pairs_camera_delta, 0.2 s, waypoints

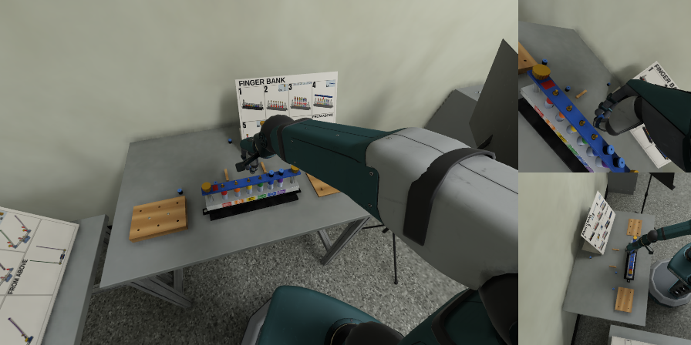R -24 -16 612, 0 64 77, -44 -69 58, 5, tips 16 36 124, 24 54 126, 6 58 125. Base. Head 22 50. Camera 1428, 0 -64 -77

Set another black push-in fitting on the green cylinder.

position x=+25 y=+4 z=-6 rotation rx=+0.0 ry=+1.3 rz=+1.5 grip=-5 thumb thumb_x=+0 thumb_y=+11 thumb_z=-3 index index_x=-1 index_y=-6 index_z=-2 middle middle_x=+0 middle_y=-6 middle_z=-3 | base forward=+0 left=+0 turn_left=+0.0
